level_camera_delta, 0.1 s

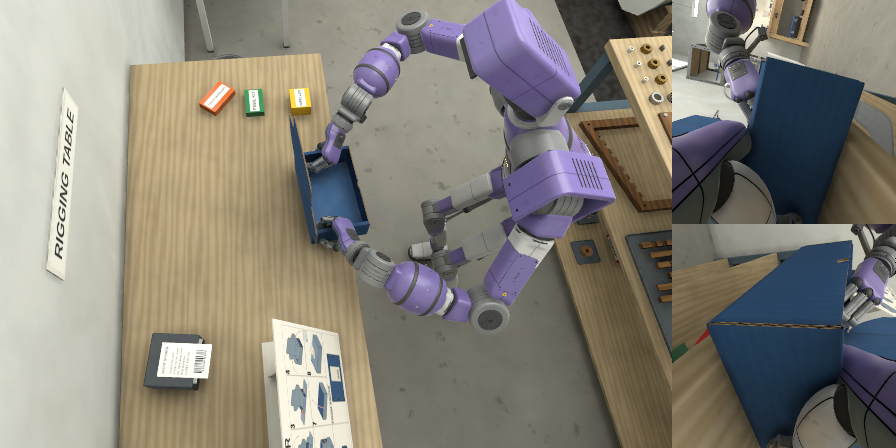R -1 1221 710, -76 64 -8, 13 4 -99, 4, tips 14 36 123, 21 54 124, 5 55 125, -12 56 121. L 43 1216 482, -67 73 14, 1 20 -98, 10, tips 16 -35 122, 21 -61 124, 4 -60 125, -12 -58 122. Base. Camera 2108, 6 92 39, 100 -6 0

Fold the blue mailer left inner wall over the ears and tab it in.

R498508502500500503496t504528487i499487494m500489495r500498499 L500502502494495499490t500484494i500508497m501505497r500504498 B500500500
